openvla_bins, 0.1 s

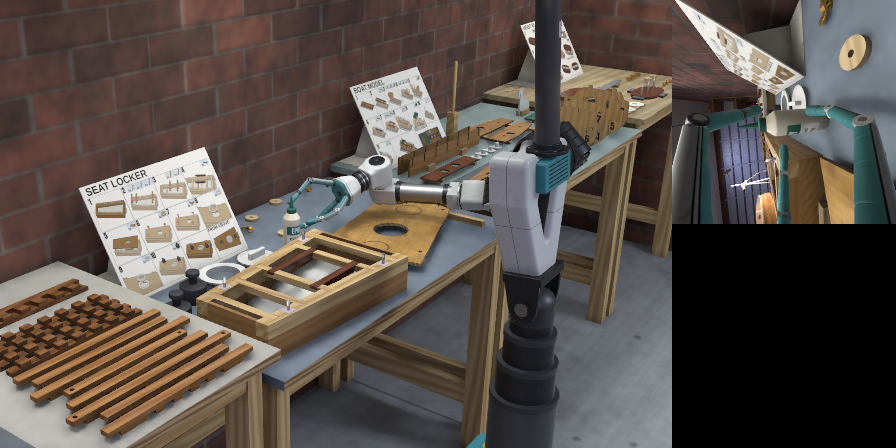R -99 -19 2395, -76 46 -47, 48 87 8, 75, tips 0 -45 199, 38 22 199, -38 22 199. Base. Camera 971, 1 -93 -37

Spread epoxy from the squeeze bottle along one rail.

125 131 126 127 128 128 120 128 128 128 128 128 128 128 128 128 128 128 128
